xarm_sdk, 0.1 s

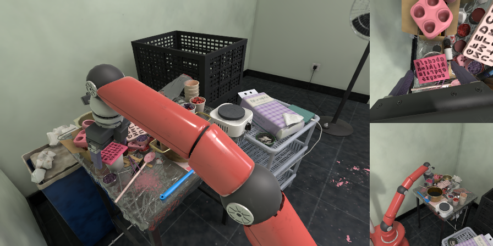R 659 101 73, 25 9 -96, 33 -94 0, 94. Camera 218 248 445, 57 -59 -57, -74 -67 -5
arm.set_servo_cartesian([658.8, 100.7, 72.6, 179.9, -15.5, 19.5])
arm.set_gripper_position(723)

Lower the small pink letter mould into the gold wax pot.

arm.set_servo_cartesian([658.5, 99.9, 72.8, 179.9, -15.5, 19.5])
arm.set_gripper_position(541)
